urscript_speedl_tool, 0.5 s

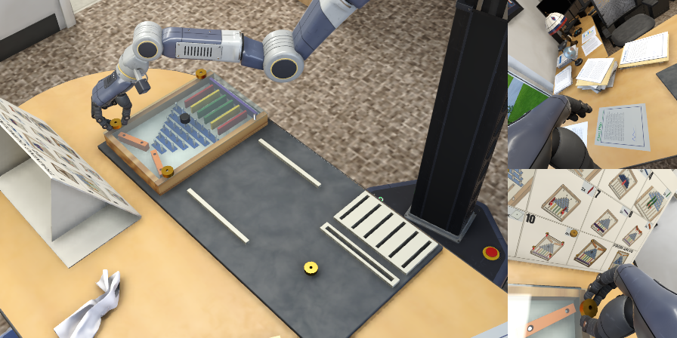R -373 1119 1123, 1 100 0, -98 1 -20, 19, tips 14 30 124, 24 64 125, 6 63 125, -10 40 58, -21 40 53. L 496 776 639, 0 100 0, 58 0 82, 96, tips 15 12 123, 21 -106 124, 4 -106 125, -13 -107 122, -28 -104 102. Base. Camera 1189, -3 76 65, 100 4 0

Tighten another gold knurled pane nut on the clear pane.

speedl(in_tool([0.000, 0.001, 0.000, -0.01, 0.01, 1.96]), a=5) # right
rq_move(243) # right
set_thumb([-0.001, -0.002, 0.002]) # right
set_index([0.000, 0.000, 0.000]) # right
set_middle([0.000, 0.001, -0.001]) # right
set_ring([0.000, 0.002, -0.003]) # right
set_little([-0.001, 0.002, -0.002]) # right
speedl(in_tool([0.000, 0.000, 0.000, 0.00, 0.00, 0.00]), a=5) # left
rq_move(0) # left
set_thumb([0.000, 0.000, 0.000]) # left
set_index([0.000, 0.000, 0.000]) # left
set_middle([0.000, 0.000, 0.000]) # left
set_ring([0.000, 0.000, 0.000]) # left
set_little([0.000, 0.000, 0.000]) # left
set_base([0.000, 0.000, 0.000])
